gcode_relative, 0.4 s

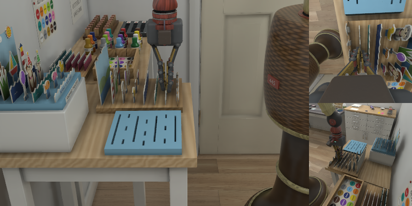R 529 -15 839, 0 0 -100, 95 -31 0, 1. Camera 808 943 1261, -22 -87 -43, -96 26 -4

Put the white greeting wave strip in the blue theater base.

G91 G1 X1.1 Y7.8 Z46.2 A0.0 B0.0 C0.0 S0.4
